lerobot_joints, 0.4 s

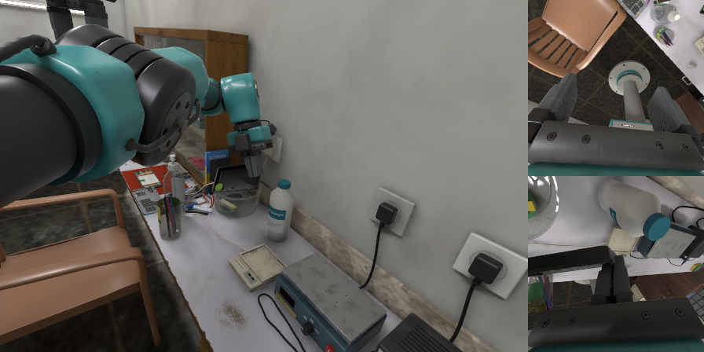R joints -17 89 24 -36 92 24, 813 -63 187, -15 -37 -92, 6 -93 37, 1. L joints -6 33 83 -22 68 15, 676 302 443, 0 0 -100, 0 -100 0, 94. Camera 269 -307 461, 84 34 -43, 42 -90 10
{"right_j1.pos": -17.4, "right_j2.pos": 88.5, "right_j3.pos": 23.6, "right_j4.pos": -35.9, "right_j5.pos": 92.4, "right_j6.pos": 23.7, "right_grip.pos": 1, "left_j1.pos": -5.7, "left_j2.pos": 33.2, "left_j3.pos": 82.6, "left_j4.pos": -21.6, "left_j5.pos": 67.8, "left_j6.pos": 14.6, "left_grip.pos": 100}

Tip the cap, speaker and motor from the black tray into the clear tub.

{"right_j1.pos": -19.5, "right_j2.pos": 87.9, "right_j3.pos": 28.7, "right_j4.pos": -51.5, "right_j5.pos": 81.4, "right_j6.pos": 30.3, "right_grip.pos": 0, "left_j1.pos": -5.7, "left_j2.pos": 33.2, "left_j3.pos": 82.6, "left_j4.pos": -21.6, "left_j5.pos": 67.8, "left_j6.pos": 14.6, "left_grip.pos": 100}
